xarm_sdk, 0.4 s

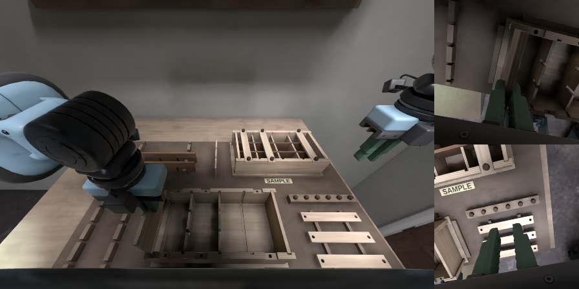R 394 -356 1108, 0 0 -100, 0 -100 0, 18. L 296 145 1055, 0 0 -100, -1 -100 0, 7. Base. Head 0 45. Camera 168 0 1369, 71 0 -71, 0 -100 0
right.set_servo_cartesian([394.2, -355.8, 1108.2, 179.9, -0.2, 0.2])
right.set_gripper_position(140)
left.set_servo_cartesian([295.7, 144.9, 1055.1, 180.0, 0.0, -0.3])
left.set_gripper_position(53)
base.move(0.0, 0.0, 0.0)
head.move(0.1, 44.9)

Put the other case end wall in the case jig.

right.set_servo_cartesian([394.1, -355.9, 1108.2, 179.9, -0.2, 0.2])
left.set_servo_cartesian([294.7, 143.3, 1051.4, 180.0, 0.1, -0.4])
left.set_gripper_position(0)
base.move(0.1, 0.0, 0.0)
head.move(0.2, 44.8)
